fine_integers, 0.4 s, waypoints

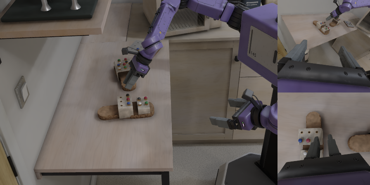R 650 -247 112, 56 -11 -82, -20 -98 0, 26. L 518 249 255, 29 -88 -38, -93 -35 9, 94. Camera 1109 972 1024, -31 -74 -59, -90 43 -7
65027,-24717,11195,29267,-3036,9226,2569,51765,24925,25461,18068,-11789,11270,9400

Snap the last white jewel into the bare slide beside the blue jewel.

55553,-37400,11191,28408,-5385,9008,2569,51731,24836,25486,18093,-11784,11281,9400
